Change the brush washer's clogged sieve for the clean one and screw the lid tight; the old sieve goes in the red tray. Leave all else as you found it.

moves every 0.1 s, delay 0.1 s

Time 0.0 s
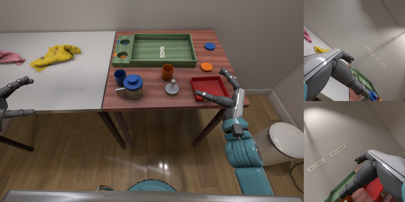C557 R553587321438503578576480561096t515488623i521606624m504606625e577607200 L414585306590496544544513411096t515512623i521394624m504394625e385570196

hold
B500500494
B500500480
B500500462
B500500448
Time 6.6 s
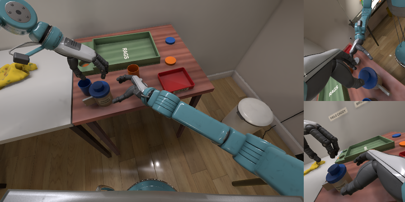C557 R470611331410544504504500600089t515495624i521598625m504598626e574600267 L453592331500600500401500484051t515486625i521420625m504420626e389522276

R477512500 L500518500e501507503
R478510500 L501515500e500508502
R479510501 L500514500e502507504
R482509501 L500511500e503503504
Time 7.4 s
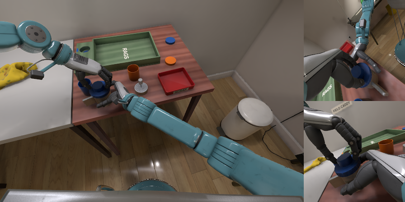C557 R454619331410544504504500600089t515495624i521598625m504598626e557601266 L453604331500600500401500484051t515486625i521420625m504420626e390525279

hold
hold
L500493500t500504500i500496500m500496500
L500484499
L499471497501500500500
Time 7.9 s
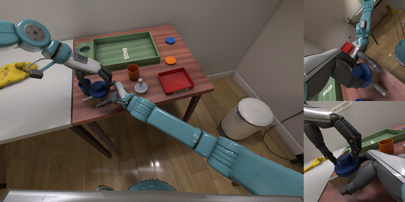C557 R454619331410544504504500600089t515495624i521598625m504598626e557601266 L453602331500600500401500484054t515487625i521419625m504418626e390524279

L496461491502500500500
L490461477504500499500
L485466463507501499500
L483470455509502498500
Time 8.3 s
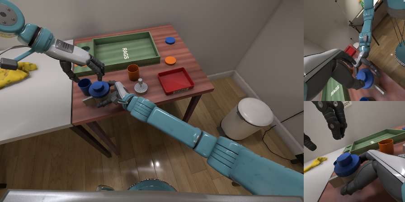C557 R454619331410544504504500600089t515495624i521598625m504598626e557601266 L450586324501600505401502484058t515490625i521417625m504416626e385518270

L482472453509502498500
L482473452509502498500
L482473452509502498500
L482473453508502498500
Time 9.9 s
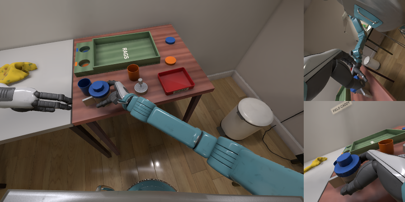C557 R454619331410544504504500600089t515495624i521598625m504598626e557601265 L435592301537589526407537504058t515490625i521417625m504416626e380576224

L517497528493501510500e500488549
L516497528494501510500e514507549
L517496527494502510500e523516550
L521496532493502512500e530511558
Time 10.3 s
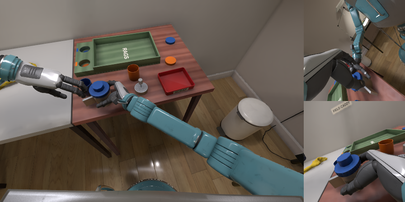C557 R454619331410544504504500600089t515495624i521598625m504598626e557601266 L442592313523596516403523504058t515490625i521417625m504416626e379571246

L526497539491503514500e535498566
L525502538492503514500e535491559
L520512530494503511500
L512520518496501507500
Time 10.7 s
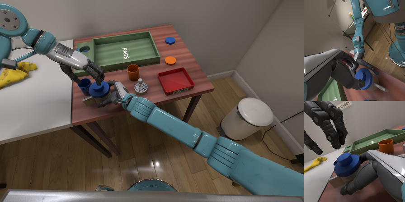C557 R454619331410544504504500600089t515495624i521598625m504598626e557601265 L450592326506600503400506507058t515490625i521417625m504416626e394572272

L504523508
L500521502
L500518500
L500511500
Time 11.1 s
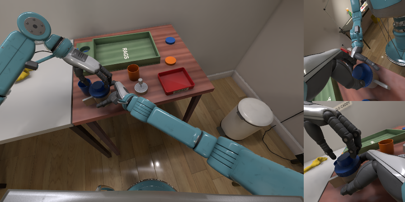C557 R454619331410544504504500600089t515495624i521598625m504598626e557601266 L453602331500600500400500508058t515490625i521417625m504416626e400574276

L500505500
hold
hold
hold
Rt500504500i500496500m500497500 L500500500500512500500t500496500i500504500m500504500
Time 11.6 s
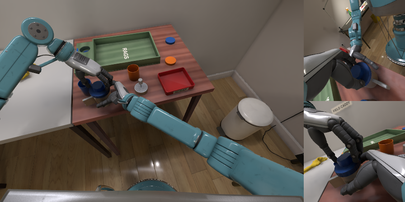C557 R454619331410544504504500600089t515495624i521598625m504598626e557601266 L453604331500600500400500508058t515490625i521417625m504416626e400575276

Rt500505500i500494500m500496500 L500500500500525500500t500489499i500507500m500504499
Rt500505500m500496500 L500500500500536500500t500498500i500502500m500502500
Rt500505500i500495500m500495500 L500500499500545500500t500491499i500506499m500504499e519475529
Rt500505500i500494500m500495500 L501500500500549500500t500503500i500499500m500501500e517463531
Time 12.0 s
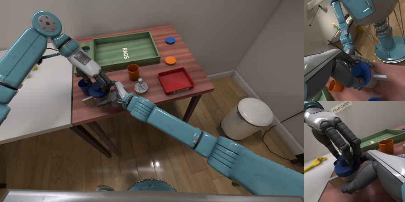C557 R454619331410544504504500600079t516500624i521593625m504595626e557601266 L453604331500600500408500539047t515483624i521422625m504420625e405572282

Rt500505500m500495500 L500500501500549500500e520460529
Rt500505500i500495500m500495500 L500501501500549500500e523463525
Rt500505500i500500501m500495500 L499500500501547500500e523466521
Rt500504500i500501500m500495500 L499500500500539501500e519473514
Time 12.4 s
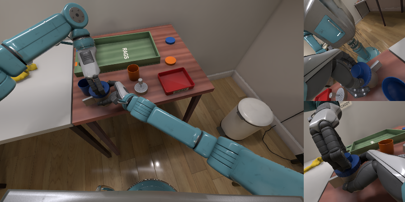C557 R454619331410544504504500600068t516505624i521588625m504588626e557601266 L453604331500600500466500594050t515485624i521421625m504421625e413556294

Rt500507500i500494500m500498499 L500501500500529501500e514481509
Rt501525498i500482499m500492499 L500501500500516500500
Rt503542491i499472496m500485497
Rt504548488i499469495m500483497
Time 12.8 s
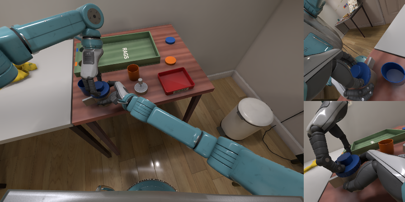C557 R454619331410544504504500600064t515508625i521586626m504587625e557601266 L453604331500600500502500600050t515486624i521421625m504421625e419548298

Rt504548487i499468494m500482497 L500501500
Rm501482497
Rt504548486
Lt500495500i500505500m500505500
hold
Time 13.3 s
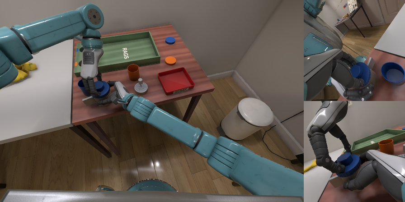C557 R454619331410544504504500600062t516509625i521585625m504586625e557601266 L453604331500600500501500600050t515486624i521421625m504421625e419548298

Lt500495500i500505500m500505500
Lt500496500i500505500m500505500
Lt500496500i500505500m500505500
Li500505500m500505500
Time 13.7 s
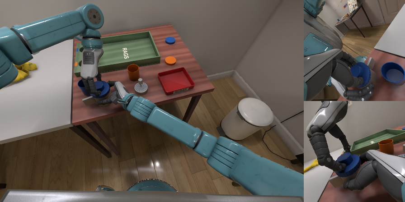C557 R454619331410544504504500600062t516509625i521585625m504587625e557601266 L453604331500600500501500600039t515481624i521426625m504427625e419548298

Lt500501500i500506500m500499500
Lt501487497i500509498m500504498
Lt502472492i499517495m500509497
Lt504462486i499524492m500514496
L500502500500498500500t502470490i499519494m500511497
L500505500500496500500t502474492i499518495e499498500
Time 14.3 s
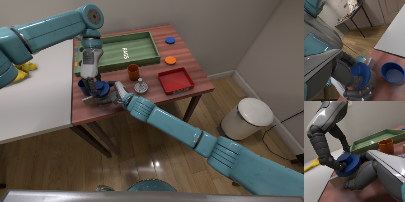C557 R454619331410544504504500600062t516509625i521585625m504587625e557601266 L453604331500600500501500600033t516477624i521430625m504429625e419548298

L500507500500490500500t502472492e496496499
L500507500500481500500t503468489i499521493m501512496e490498496
L499507499500475500500t505465487i499523492m501514495
L499506499500474500500t509463486i499523492
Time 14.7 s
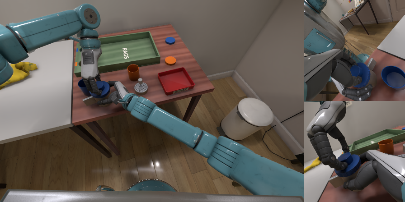C557 R454619331410544503504500600062t515509625i521585625m504587625e557601266 L452604331500600500486500599032t511477624i522431625m504429625e417546298

L500506499500473500500m500516495
L501506500500473500500t516463486
L501506500501473500500
L501506500501472500500t521463486m499517495
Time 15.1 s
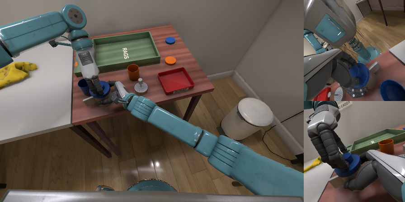C557 R454619331410544503503500600062t515509625i521585626m504587625e558601267 L452604330500600499451500587030t503476623i524434624m505428625e410548295

L501506501500471500500
L501506501500472500500t522462485
L500506501500469500500
L499506500500464500500t513462485i497523492m500515495
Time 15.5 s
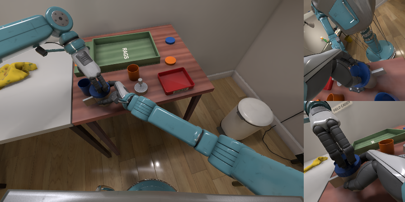C557 R454619331410544502503500600062t515509625i521585626m504587625e558600267 L453604330500600500425500566032t510477624i524432625m504428625e401549289

L499506499500457500500e469498472
L499505499499451500500t505463485i497525491m501512496e468494469
L499505499499450500500e472493470
L499505499500453500500t502463485
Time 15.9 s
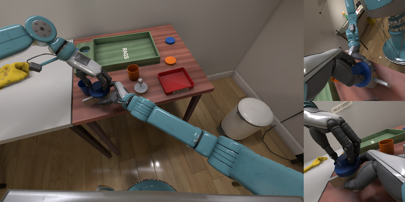C557 R454619331410544503503500600062t515509625i521585626m504587625e557601266 L454604331500600500400500506031t522477624i521430625m503431625e389548278

L499505499500456500500
L500504499499459500500t500463486i500525492
L500504499499461500500e494494492
L500504499500461500500t499463486e498497497
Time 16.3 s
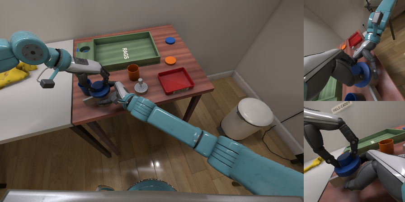C557 R454619331410544503504500600062t515509625i521585626m504587625e557601266 L454604331500600500413500450031t523477624i520430625m503432625e382545270

L501504499500459500500
L501503500500456500500t499463486
L501503500500452500500
L500502501500448500500e523511527
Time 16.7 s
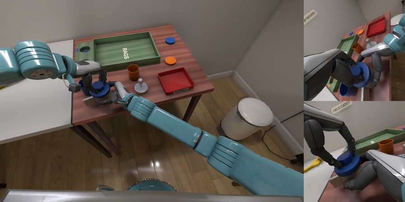C557 R454619331410544503504500600062t515509625i521585626m504587625e557601266 L454604331500600500464500407031t520477624i520430625m503431625e383546271

L500502502500446500500t500463486
L500502502500446500500
L499501501500446500500e540512533
L499501500500447501500e540499532
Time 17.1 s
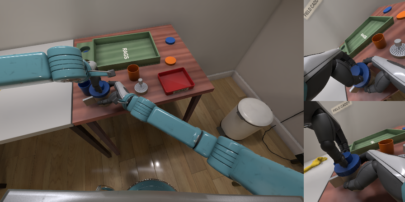C557 R454619331410544503504500600062t515509625i521585625m504587625e557601266 L454604332501600500539500408032t516477624i520431625m503430625e394551283

L499501500500455501500e534488526
L499500500500466501500e525486517
L499500500500480501500
Lt503468489i500521494m501512496
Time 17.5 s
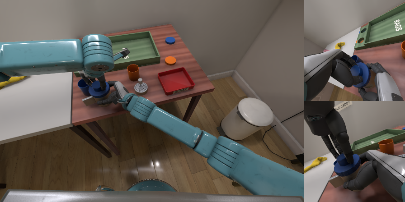C557 R454619331410544503504500600062t515509625i521585626m504587625e557601266 L454604332500600500587500451032t515477624i520431625m503430625e408548293

Lt502472491i500518495m501510497
Lt502468489i500520494m501512496
Rt505546487i499469494 Lt502471490i500519494m501510496
Rt504542489i499471495m500483498 Lt501487497i500508498m500505498e500495501
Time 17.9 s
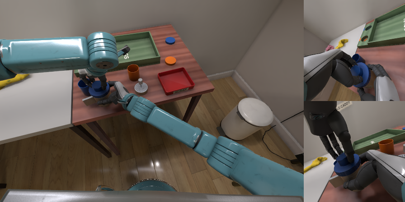C557 R454619331410544504504500600062t516509625i521585625m504587625e557601266 L454604332500600500590500456032t515477624i521431625m504430625e410548294

Rt504540491i499473496m500484498 L500500500500501500500t500501500i499500500m500499500
Rt503538491i499474496m500485498 L500500500500504500500t500501500i499499500e498493500
Rt503537492i499475496m501486498 L500500500500507500500t500501500i499498500m500498500
Ri499476496 L500500500500515500500t500501500i500498500m500498500
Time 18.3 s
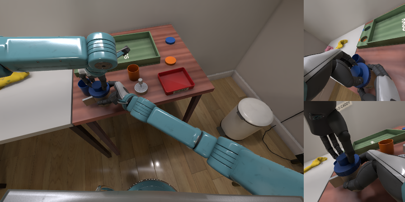C557 R454619331410544504504500600062t516508625i521585625m504587625e557601266 L454604332500600500588500453036t515480624i521429625m503429625e409545294

Rt503536493 L500500500500524500500t500504500i500495500m500496500
L500500499500535500500t499508500i500492500m500492500
Rt503535493i499477497m500487499 L500500499500545500500t499508500i500494500m501494500e465489477
Ri499478497 L500500499500551500500t499505500i500496500
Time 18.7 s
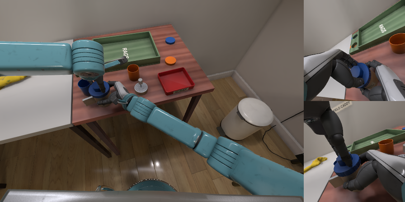C557 R454619331410544504504500600062t516508625i521585625m504586625e557601266 L454604332500600500561500421048t516485624i521423625m503422625e402543290

L501500499499552500500t499500500
L501500499499553499500t500498500e467492466
L500500499500552499500
L499500499500548499500
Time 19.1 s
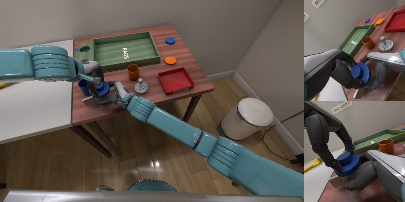C557 R454619331410544504504500600062t516508624i521585625m504586625e557601266 L454604331499600499487499401052t515487624i521420625m504421625e388539278

L499500499500543499500t500499500
L500501500500539499500
L500500500500537500500
L499500501500535500500
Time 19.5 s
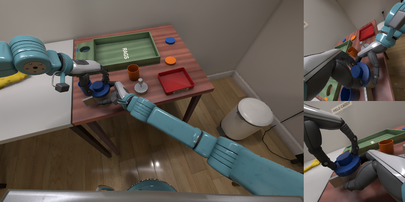C557 R454619331410544504504500600062t516508624i521585625m504586625e557601266 L454604331500600500432500427051t515486624i521420625m504421625e382537270

L499500500500535500500e507498510
L500500500500538500500
L500500500500541500500
L501500499500546500500
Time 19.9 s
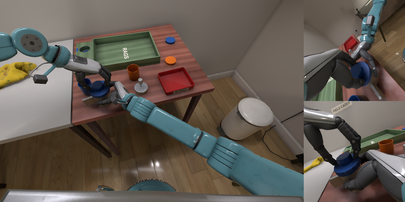C557 R454619331410544504504500600062t516508624i521585625m504586625e557601266 L453603331499600500404499473051t515486624i521420625m504421625e384536274

L500500499500550500500e527508529
Rt502535493m501488498 L500500500500552500500
L500500500500552500500
L500500500500552500500e541501530
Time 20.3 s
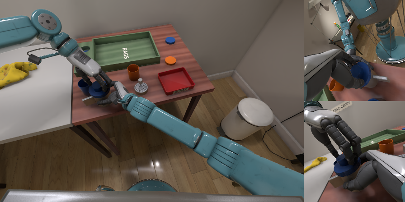C557 R454619331410544504504500600062t516508624i521585625m504586625e557601266 L453603331500600500407500536051t515486624i521420625m504421625e395541285

L500500500501553501500
L500500501501546501500
L499501501500535501500
L499500500500522501500
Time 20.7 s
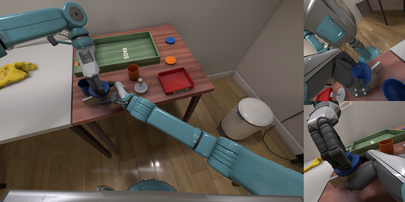C557 R454619331410544504504500600062t516508624i521585625m504586625e557601266 L453603331501600500462501592051t515486624i521420625m504421625e411542296

hold
L499500501501502501500
hold
hold
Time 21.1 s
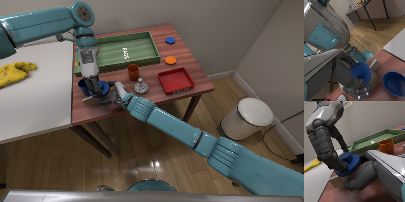C557 R454619331410544504504500600062t516508624i521585625m504586625e557601266 L453603331500600500475500597051t515486624i521420625m504421625e415542298

Lt500495500i500505500m500505500
L500500500500499500500
Lt500495500i500505500m500505500
L500500500500500500500t500496500i500505500m500505500
Lt500496500i500505500m500505500
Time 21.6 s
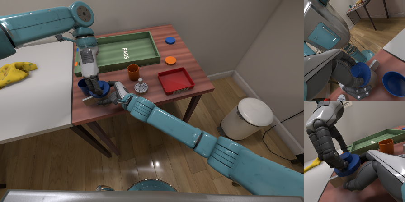C557 R454619331410544504504500600062t516508624i521585625m504586625e557601266 L453603331500600500474500597042t515482624i521425625m504425625e415542297

Lt500496500i500501500m499500500
L500500500500493500500t500496500m500499500e497497499
L500500500500483500500t500496499i500504499m500502499
L500500499500469500500t501489498i500510498m500506499
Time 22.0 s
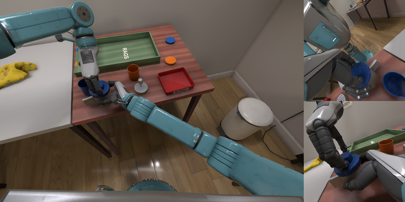C557 R454619331410544504504500600062t516508624i521585625m504586625e557601266 L453603331500600500471500596037t515479625i521426626m504427625e415541297

L500500499500457500500t503482496i500515497m500508498e466500482
L500500499500450500500t504481495
L500500500500447499500t504480495i499514497m500507498
L500499500500447499500e460495468
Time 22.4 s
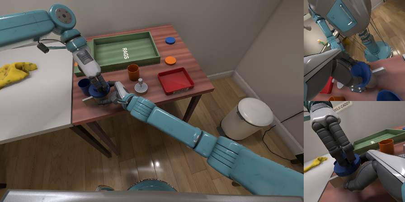C557 R454619331410544504504500600062t516508624i521585625m504586625e557601266 L453603331499600500423499564034t514478624i522429625m504429625e402541290

L500499500500447500500
L501500500500450500500t504481495
L500500500501454499500e479485475
L500500500501458499500
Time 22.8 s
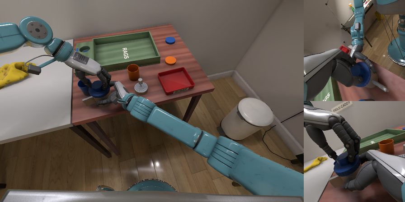C557 R454619331410544503504500600062t516508624i521585625m504586625e557601266 L453603330499600499400499492033t514478624i521429625m504429625e387539277

L500500500500463500500
L500500500500467500500e496485494
L501500500500468499500
L501500500499466499500
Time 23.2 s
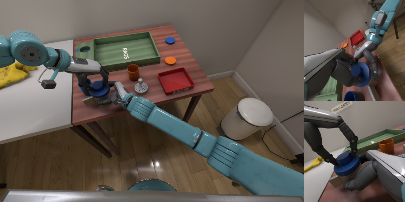C557 R454619331410544503504500600062t516508624i521585625m504586625e557601266 L453603331499600500420499440033t515478624i521429625m504430625e383532272

L500500500499464500500
L500500500500463500500
L500500501500457500500e512504516
L500500501500451500500
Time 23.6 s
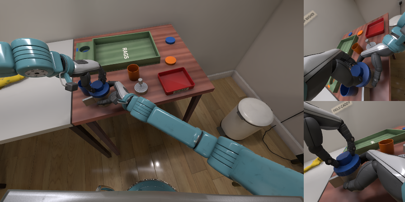C557 R454619331410544504504500600062t516508624i521585625m504586625e557601266 L454603330500600500460500408033t514478624i521429625m504430625e383532272

L501499501500447501500
L500499501500446501500e537503536
L500500502500447501500
L500499501500448501500
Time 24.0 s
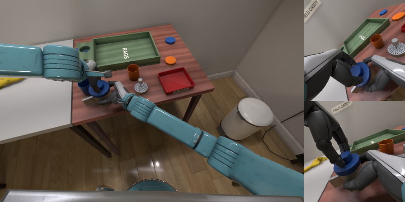C557 R454619331410544504504500600062t516508624i521585625m504586625e557601266 L454603331501600500534500406033t515478624i521429625m504430625e395534285

L500499500500457501500e533506522
L500500500499468501500t505480495m501505499
L500499500499481500500
hold
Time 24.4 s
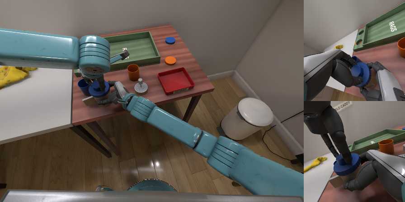C557 R454619331410544504504500600062t516508624i521585625m504586625e557601266 L454603331500600500583500444034t514478624i521429625m504430625e408537294

L500500500
hold
Lt503484497i499511498m500504499
Lt501494499i500504499m500502499
L500500500500501500500t500501500i500499500m500499500
L500500500500504500500t500501500
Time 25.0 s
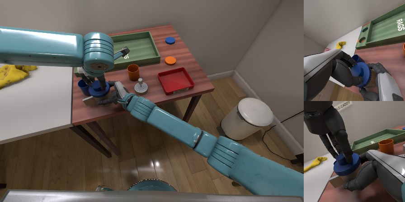C557 R454619331410544503504500600062t516508624i521585625m504586625e557601266 L454603331500600500586500449034t515479624i521429626m504430625e409537295

L500500500500507500500t500501500i500498500m500498500
L500500500500515500500t500502500i500498500m500497500
L500500500500524500500t500505500i500495500m500493500
L500499500500535500500t500506500i500494500m500493500e476492484
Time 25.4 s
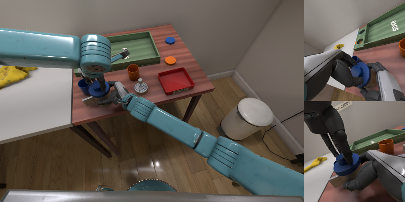C557 R454619331410544504504500600062t516508624i521585625m504586625e557601266 L454603331500600500579500438039t515481624i521426626m504427625e406537293

L500499499500544500500t500504500
L500500499500549500500
L500500499500550500500e464495467
L500500499500550500500
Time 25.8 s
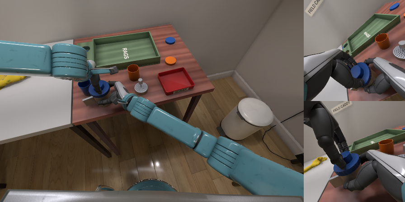C557 R454619331410544504504500600062t516508624i521585625m504586625e557601266 L454603331500600500529500404050t515486624i521421626m504421625e394535284

L500500499500549499500
L500500499500545499500e485492480
Rt501534493m501488499 L499500500500539499500
L499499500500536499500e499487496
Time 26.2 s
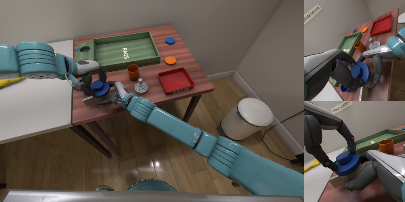C557 R454619331410544504504500600062t516508624i521585625m504586625e557601266 L454603330499600500458500409050t515486624i521421626m504421625e384532273

L499499500500533500500
L500499502500531500500e501506503
L500500501500531500500e500520503
L499501500500535500500e502528505
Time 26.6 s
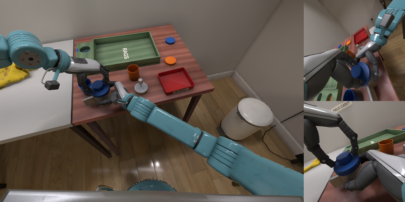C557 R454619331410544504504500600062t515508624i521585625m504586625e557601266 L453602331500600500420500440050t515486624i521421626m504421625e383529272

L500499499500540500500
L500500498500545500500
L500500500500548500500
L500500500500550500500
